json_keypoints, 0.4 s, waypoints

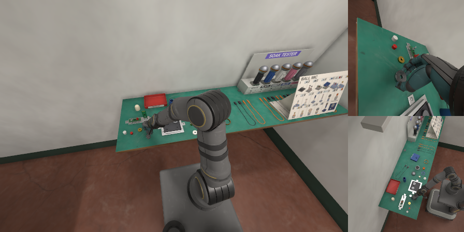R 431 232 823, 0 0 -100, 77 64 0, 26, tips 13 16 104, 20 56 105, 5 54 105. Base. Camera 15 145 1461, 62 -12 -78, -18 -98 0
{"arm": {"points": [431.5, 231.9, 942.8, 413.5, 216.7, 822.9, 449.1, 246.4, 822.8], "thumb": [12.6, 16.1, 104.2], "index": [20.1, 55.8, 105.0], "middle": [5.3, 54.2, 105.1]}, "base": [0.0, 0.0, 0.000]}

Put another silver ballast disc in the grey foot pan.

{"arm": {"points": [452.3, 193.3, 985.2, 437.6, 184.6, 865.4, 464.4, 201.4, 865.0], "thumb": [13.7, 23.9, 103.3], "index": [19.1, 51.8, 104.0], "middle": [5.1, 50.5, 103.3]}, "base": [0.1, -0.2, 0.000]}
